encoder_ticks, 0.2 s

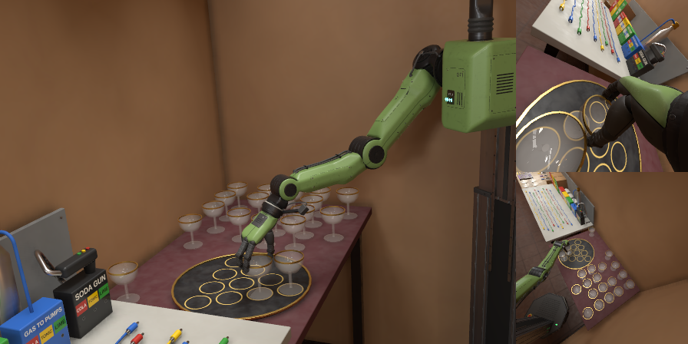R joints 43 -5 42 -47 -22, 708 -106 109, 6 -17 -98, 94 35 0, 78, tips 15 0 125, 24 93 125, 6 93 125, -10 43 56. Torso joints 821. Base. Camera 1142 1238 774, -31 -91 -28, -94 34 -8
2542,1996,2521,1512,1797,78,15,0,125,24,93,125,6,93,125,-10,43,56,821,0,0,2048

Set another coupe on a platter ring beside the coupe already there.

2542,1997,2520,1513,1797,82,15,-2,125,24,96,125,6,96,125,-10,42,56,821,0,0,2048
